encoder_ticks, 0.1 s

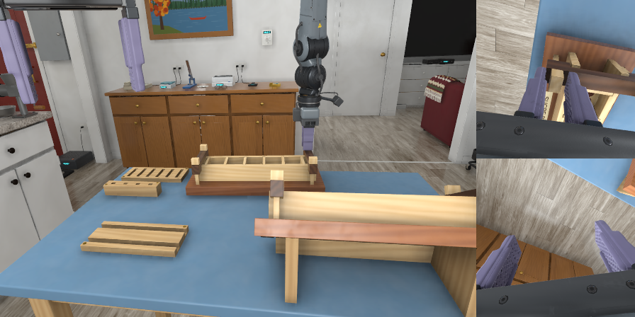R joints 123 -7 -122 116 -44 15 -149, 317 46 1227, 0 0 -100, 0 100 0, 94. L joints -36 93 -65 91 11 2 -31, -11 629 949, 0 0 -100, 84 -54 0, 26. Torso joints 766. Base. Camera 680 42 1263, -83 41 -37, 46 89 -5
3453,1964,660,3373,1547,2223,347,94,1639,3105,1304,3078,2176,2070,1693,26,766,0,0,2048

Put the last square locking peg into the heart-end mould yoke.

3452,1963,660,3372,1547,2223,347,94,1634,3122,1298,3093,2187,2069,1700,26,767,0,0,2048
